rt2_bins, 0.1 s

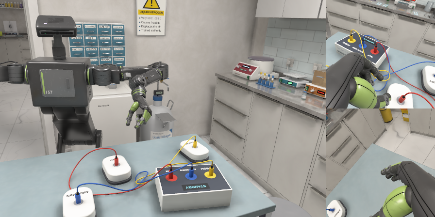R 468 -153 366, 43 69 -58, 66 -68 -32, 96, tips 15 -12 123, 21 106 124, 4 106 125, -13 107 122, -28 104 102. L 428 388 190, 55 -47 -70, -65 -76 0, 16, tips 15 -25 124, 15 -68 125, 6 -43 74, -10 -40 66, -21 -39 59. Base. Camera 1367 416 608, -93 9 -35, 9 100 3

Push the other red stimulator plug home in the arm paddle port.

1 128 128 128 128 128 128 0 128 128 128 128 128 128 128 128 128 128 128 128 128 128 128 128 128 128 128 128 128 213 128 128 128 128 128 128 128 128 128 128 128 128 128 128 128 128 128 128
